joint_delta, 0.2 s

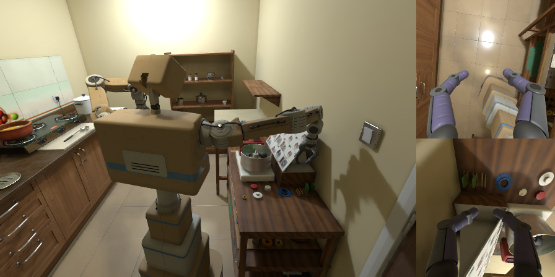R joints 121 72 -134 54 -72 21 -33, 354 -666 221, 19 3 -98, -28 96 -2, 27, tips 0 -22 146, 0 22 146. L joints 134 44 -114 121 -84 10 -83, 402 336 352, 31 15 -94, 43 -90 0, 65, tips 0 41 146, 0 -41 146. Torso joints 546. Base. Camera -668 -443 822, 86 27 -43, 29 -96 -4

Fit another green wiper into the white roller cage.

R362514589455579466475499t500500500i500500500 L506499502496496507496501t500500500i500499500 T495 B500500500
